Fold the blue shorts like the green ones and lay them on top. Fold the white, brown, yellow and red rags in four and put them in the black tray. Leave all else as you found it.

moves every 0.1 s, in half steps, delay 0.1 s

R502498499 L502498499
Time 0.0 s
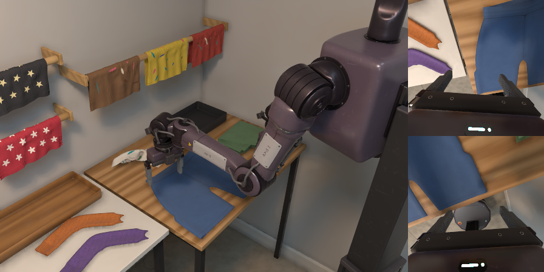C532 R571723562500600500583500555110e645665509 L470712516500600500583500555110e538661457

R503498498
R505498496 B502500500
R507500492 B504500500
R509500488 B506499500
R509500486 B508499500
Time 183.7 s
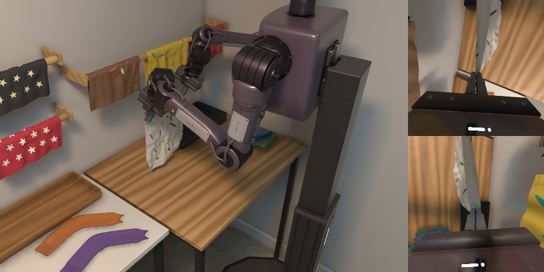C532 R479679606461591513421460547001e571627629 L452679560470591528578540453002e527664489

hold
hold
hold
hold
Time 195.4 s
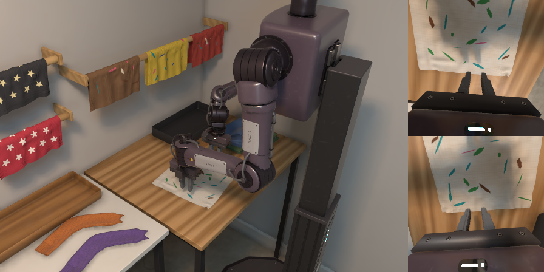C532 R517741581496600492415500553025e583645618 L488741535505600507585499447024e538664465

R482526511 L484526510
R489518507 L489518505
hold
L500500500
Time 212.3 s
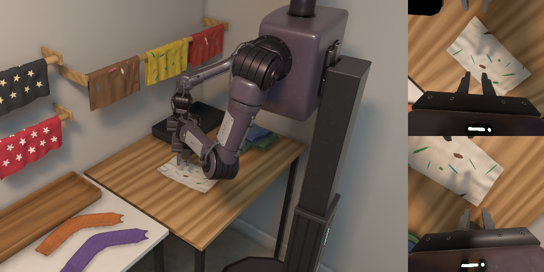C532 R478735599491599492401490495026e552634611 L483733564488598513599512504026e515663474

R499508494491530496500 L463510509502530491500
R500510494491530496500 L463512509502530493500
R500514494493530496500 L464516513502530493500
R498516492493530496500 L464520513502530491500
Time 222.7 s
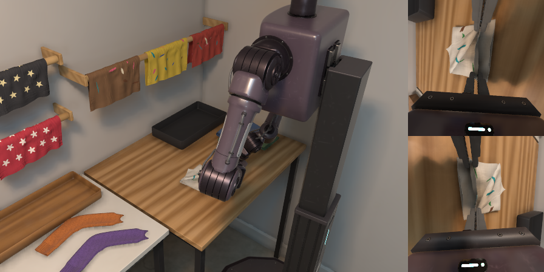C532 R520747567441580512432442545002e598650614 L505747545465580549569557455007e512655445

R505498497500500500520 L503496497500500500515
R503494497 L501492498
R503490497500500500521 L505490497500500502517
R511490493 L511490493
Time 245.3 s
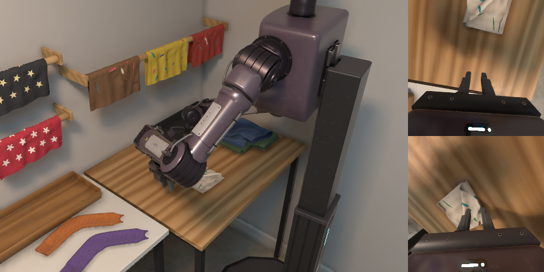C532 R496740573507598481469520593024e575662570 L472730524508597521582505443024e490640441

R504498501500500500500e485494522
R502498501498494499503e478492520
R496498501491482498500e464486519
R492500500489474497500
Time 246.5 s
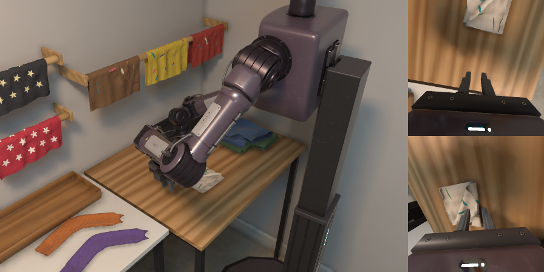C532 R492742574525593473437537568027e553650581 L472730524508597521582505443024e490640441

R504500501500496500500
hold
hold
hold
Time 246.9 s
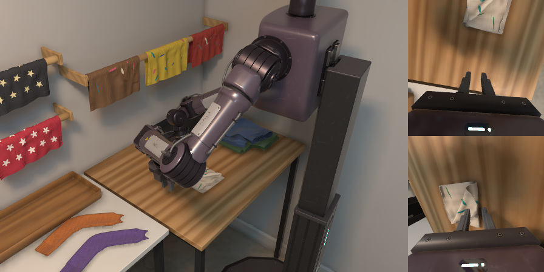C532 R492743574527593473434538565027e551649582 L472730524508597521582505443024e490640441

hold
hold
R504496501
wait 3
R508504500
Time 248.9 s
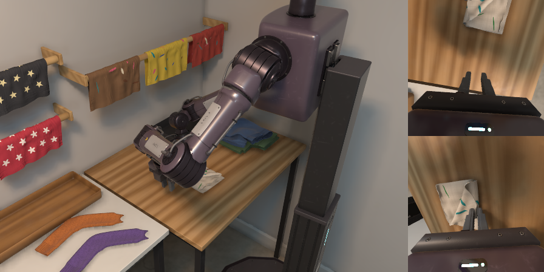C532 R494747574527593473434538565002e552649582 L472730524508597521582505443024e490640441

hold
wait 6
R503494497503502505500
R504488493506502509500
R509484487509502512500
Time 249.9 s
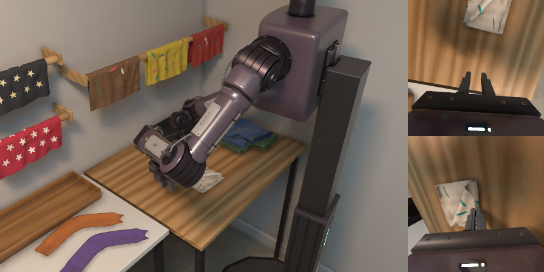C532 R494746573524594475434535567002e554651582 L472730524508597521582505443024e490640441

R509480485512504516500
R508482484513504517500
R506484484510502514500
R505488488507502511500
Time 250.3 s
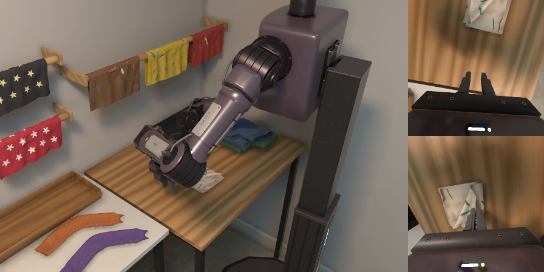C532 R496742570513598483432521571002e566658578 L472730524508597521582505443024e490640441

R504492493506502507500
hold
R502498500500500502500
hold
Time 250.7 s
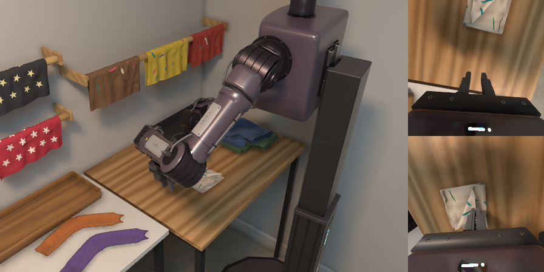C532 R496741568509599486432516572002e572661578 L472730524508597521582505443024e490640441

hold
R503494495503504503500
R503488489508506506500
R506482484513508511500
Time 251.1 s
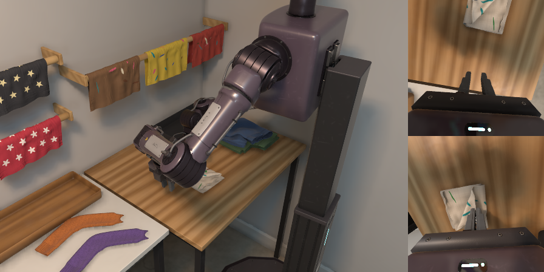C532 R496740568506599488433513573002e573661577 L472730524508597521582505443024e490640441

R507480480516512515500
R508484475518512514500
R506488476518512514500
R507494478518512514500
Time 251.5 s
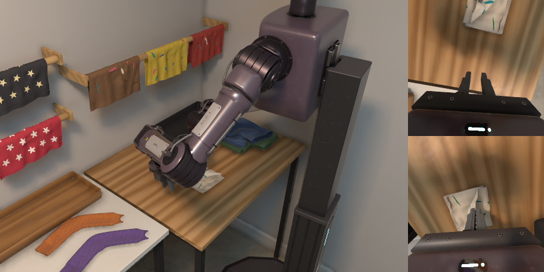C532 R497737563496600500439497579002e581663579 L472730524508597521582505443024e490640441

R509498477518512514500
R508504475515514513500
R508508475515516511500
R510512475517514510500
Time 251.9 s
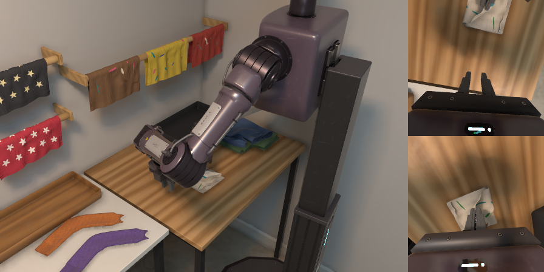C532 R498737557487598514449481584002e583662587 L472730524508597521582505443024e490640441

R511514477519514512500
R511516477519514510500
R513516476518514508500
R512516474519514510500
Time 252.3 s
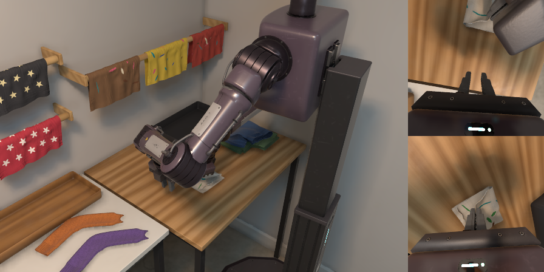C532 R500741552483594530460466585002e577660589 L472730524508597521582505443024e490640441

R512516474519514510500
R511516477518512508500
R512514481516510504500
R509510485511508503500
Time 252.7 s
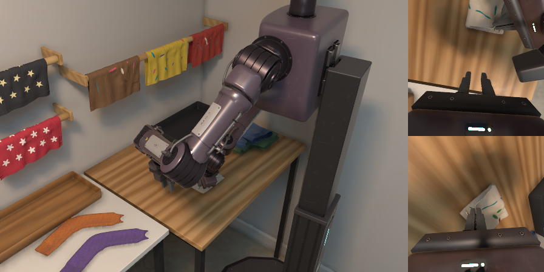C532 R502745546481587545471451582002e569658584 L472730524508597521582505443024e490640441

R506508490507506504500
R505504497
hold
hold
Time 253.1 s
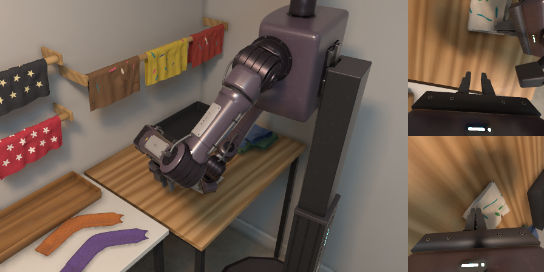C532 R503746545481585550475447581002e566658579 L472730524508597521582505443024e490640441

hold
hold
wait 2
R500500500
hold
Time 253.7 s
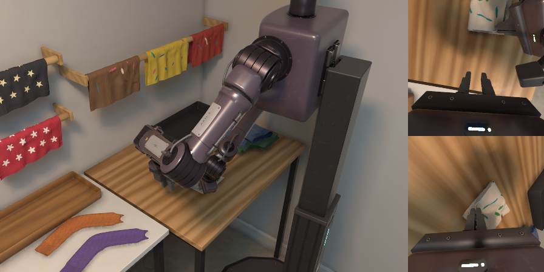C532 R503746545481585549475447581002e566658579 L472730524508597521582505443024e490640441

R502498500
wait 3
R503498497500500500512
R504498493500500500519
R506498490
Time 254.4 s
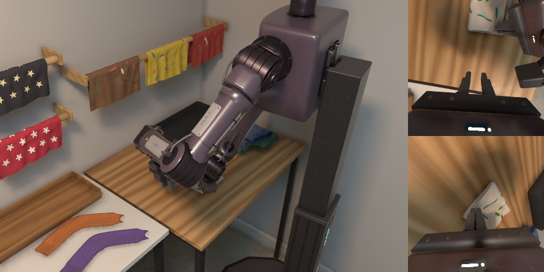C532 R503746544481585549475447581002e566658578 L472730524508597521582505443024e490640441

R506498490500502500524
R504496493
R505496495
R505492495
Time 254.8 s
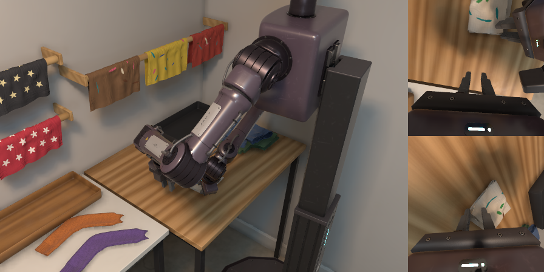C532 R503746542481585549475447581026e566658577 L472730524508597521582505443024e490640441

R503486497
R502474500
R502464501500498500500
R502470508498494500500 L502498501
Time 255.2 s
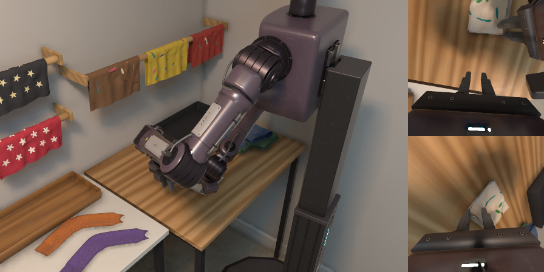C532 R504743541481585549475447581026e566658578 L472730524508597521582505443024e490640441

R504482517494490500500 L503500503
R507484527487486497500 L503500505
R506480533484482496500 L504498509
R505482538483478496500 L505498513
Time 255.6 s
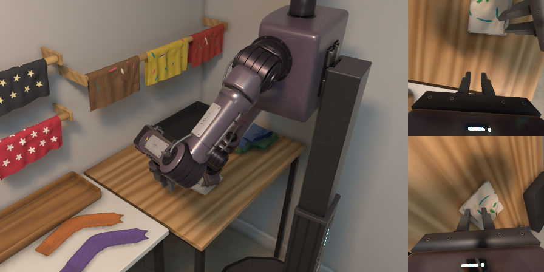C532 R504737545479588543469452582026e570658587 L472730524508597521582505443024e490640442

R505484538483478498500 L506500515
R506490540484480496500 L506502515
R503496538484480496500 L506502517498502500500
R502500541484480494500 L508504523494502500500
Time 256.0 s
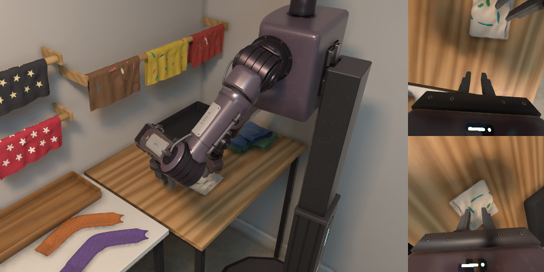C532 R505734553476593528454464581026e582658597 L473730528508597521582505443024e489642444

R503500545484480492500 L512506530491502498500
R504504549484480492500e538506495 L514508538491504498500
R502506549484480492500e523504492 L516510541491504498500
R499508546484480492500 L519514545492502500500
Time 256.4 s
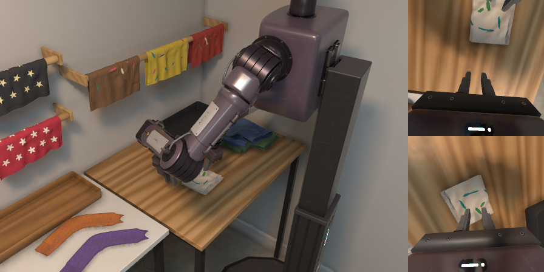C532 R505735563478597512440477576026e592659598 L475732534510598516581501441024e488645454

R500510541484480492500 L522516548492502500500
R498510540485482489500 L525518550494502500500
R495514536486484487500 L525520551
R493518529489486488500 L527522551
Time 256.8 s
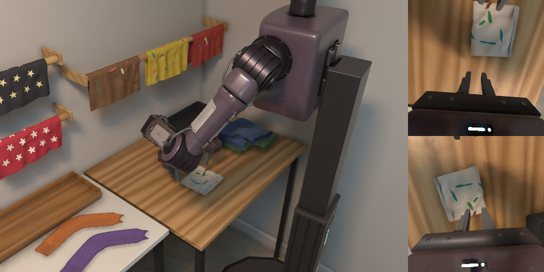C532 R504737573484599497428491568026e592660596 L479736545511599510580497440024e488649467

R493520522491488490500 L526524547500500500500
R496516517494490493500 L522520538
R497512511497494495500 L517514527
R497504505 L511506512
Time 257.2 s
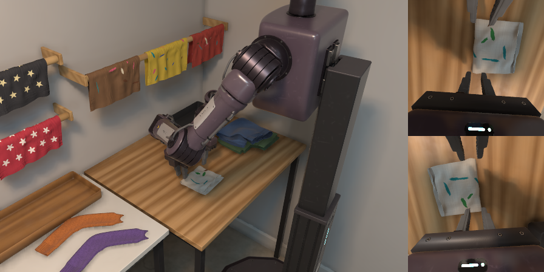C532 R503741578493599488421502561026e585659595 L484741555511599509580496440024e491651477

hold
R502498500500500500500
hold
hold
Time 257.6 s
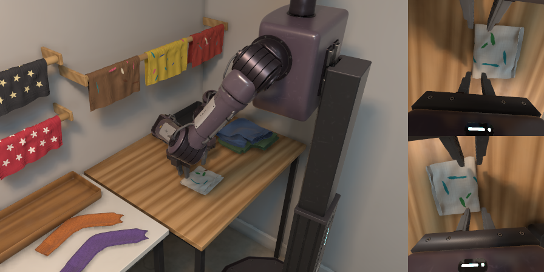C532 R502742579494599487421503561026e583659595 L486742557511599509580497440024e491651479

L500498500
hold
L500498500
hold
hold
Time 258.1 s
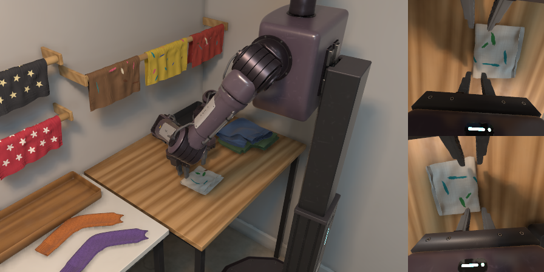C532 R502742579494599487421503561026e583659595 L485742557511599509580497440024e491651479

R502502500 L502500500
R502512500 L501512498
R504524499 L501524498
R504528499 L501530498
R501518498 L503528497
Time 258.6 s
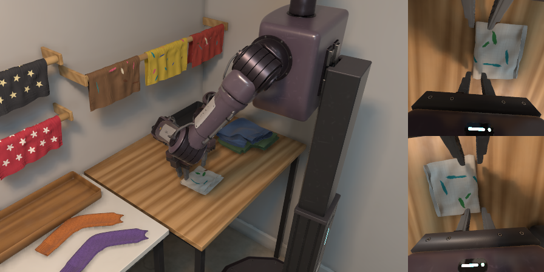C532 R502745579495599487421503561026e582659595 L485745557511599509580496440024e492652480

R501508498 L503524497
R503508497 L501520498
R504508499 L501510498
R502506500
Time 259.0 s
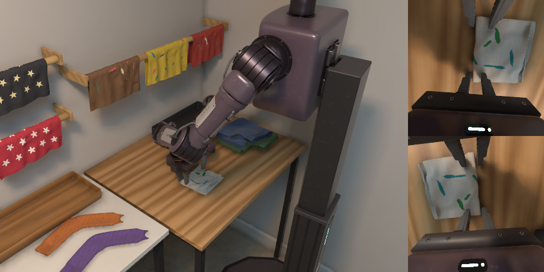C532 R502748579494599487420503561026e582659595 L485750557511599509580496440024e493652481

R500504500500500500497 L501506496
R500502500500500500496 L501504496
R500500500500500500509
hold
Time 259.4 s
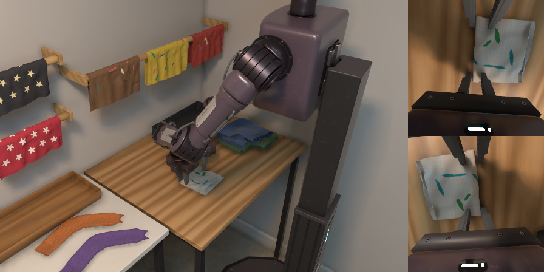C532 R502750579494599487421503561026e581659595 L485750557512599509580496440024e493652481

R501500498 L501502496
R501502498500500500497 L501502496500500500497
L503504495
R504500499500500500492 L503504495500500502494
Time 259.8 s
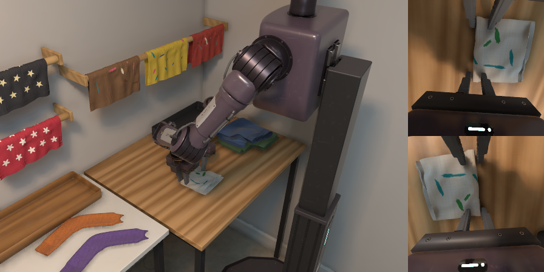C532 R502750579495599487421504561025e581659595 L485750557512599509580496440024e493652481

R505500497
R505500497500500502491 L505504495500500500490
L505504495
R504502499500500500493 L505504495500500500493
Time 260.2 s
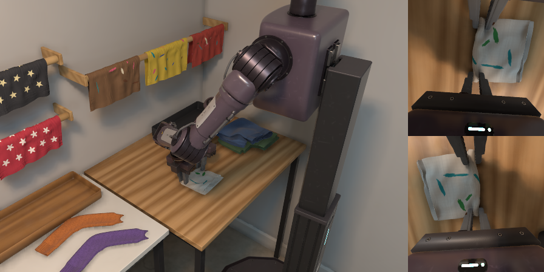C532 R503750578494599487421503561014e582659595 L486750556511599509580497440014e493652481

R505502497500500500493 L504502493500500500493
R507502496 L506502492
R505504497 L507504494
hold
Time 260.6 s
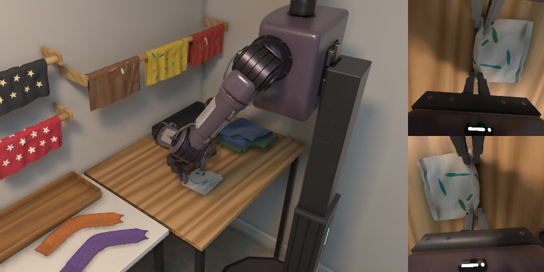C532 R503750578494599487421503561009e583659595 L486750556511599510580497440009e493652480

hold
R504502499
hold
hold
R507488496502498500500 L508490492500500502500
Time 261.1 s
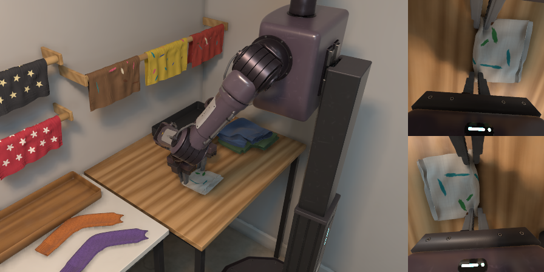C532 R503750578494599487421503561009e583659595 L486750556511599510580497440009e493652480

R511472493503498503500 L512474489501500506500
R509450494506498507500 L512454491504498509500
R509436494506496509500 L513438493507498511500
R504428499507496511500 L511430493509496510500
